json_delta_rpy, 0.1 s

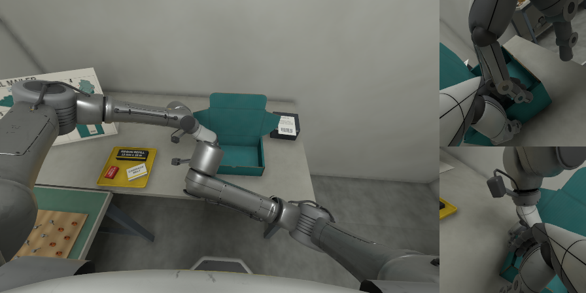R 496 92 92, -4 10 -99, 100 1 -4, 65, tips 12 10 134, 25 91 135, 6 91 134, -11 92 131. L 587 87 32, -1 7 -100, 5 100 7, 5, tips 17 -41 133, 24 -62 135, 6 -62 135, -11 -62 132. Base. Head 3 53. Camera 126 5 710, 59 3 -80, 6 -100 0

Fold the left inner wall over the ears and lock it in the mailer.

{"right": {"position": {"x": -0.2, "y": 0.0, "z": -1.7}, "grip": 0.66}, "left": {"grip": 0.00, "thumb": {"thumb_x": -0.6, "thumb_y": 1.3, "thumb_z": 0.2}}}
